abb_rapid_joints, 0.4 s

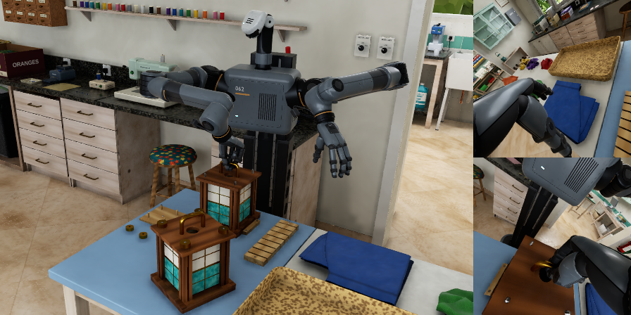R joints 87 44 -74 101 129 -86 -82, 435 2 216, 3 -5 -100, -91 41 -5, 0, tips 16 45 121, 24 52 124, 6 49 122, -14 43 56. L joints 48 110 -37 127 -104 81 -96, 452 336 281, 0 -1 -100, -71 -70 1, 96, tips 17 13 122, 29 -106 123, 6 -107 125, -18 -107 121. Torso joints 668. Base. Camera 1789 485 824, -88 -30 -37, -33 94 3
T_ROB_R: MoveAbsJ [86.7,44.3,-73.6,101.3,128.9,-85.6,-82.5], vmax, fine, tool0;
T_ROB_R: g_MoveTo 0.0;
T_ROB_R: Set_thumb [16.1,45.5,121.4];
T_ROB_R: Set_index [24.0,52.5,124.4];
T_ROB_R: Set_middle [5.6,48.6,121.6];
T_ROB_R: Set_ring [-13.6,43.4,56.2];
T_ROB_L: MoveAbsJ [47.6,110.4,-37.1,126.9,-104.2,81.5,-95.9], vmax, fine, tool0;
T_ROB_L: g_MoveTo 96.0;
T_ROB_L: Set_thumb [16.9,12.7,121.9];
T_ROB_L: Set_index [29.1,-106.0,123.5];
T_ROB_L: Set_middle [5.6,-106.9,124.6];
T_ROB_L: Set_ring [-18.0,-107.0,121.0];
Set_torso [667.8];
Set_base [0.0,0.0,0.0];

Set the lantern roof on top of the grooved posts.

T_ROB_R: MoveAbsJ [87.3,44.3,-75.0,101.2,129.2,-84.5,-83.2], vmax, fine, tool0;
T_ROB_R: Set_thumb [21.0,70.8,108.3];
T_ROB_R: Set_index [22.9,36.0,117.3];
T_ROB_R: Set_middle [5.6,38.3,116.4];
T_ROB_R: Set_ring [-13.4,43.4,56.1];
T_ROB_L: MoveAbsJ [47.6,110.5,-37.1,126.9,-104.1,81.5,-95.9], vmax, fine, tool0;
T_ROB_L: Set_thumb [16.8,12.6,122.0];
